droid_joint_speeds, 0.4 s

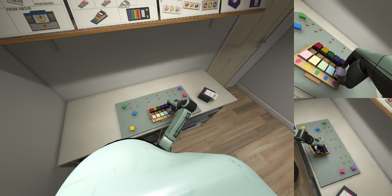R joints 66 15 104 30 -95 -48, 395 -420 87, 0 -1 -100, 99 -15 0, 14, tips 19 33 148, 21 79 150, 8 54 76, -13 52 68. Torso joints 654. Base. Camera 96 -35 826, 54 -28 -79, -46 -89 0

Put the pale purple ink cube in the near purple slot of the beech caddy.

[0.01, 0.01, -0.02, 0.02, 0.00, -0.01, 1.00, 0.000, 0.000, 0.000, 0.000, 0.000, 0.000, 0.000, 0.000, 0.000, 0.000, 0.000, 0.000, 0.000, 0.000, 0.000, 0.000]
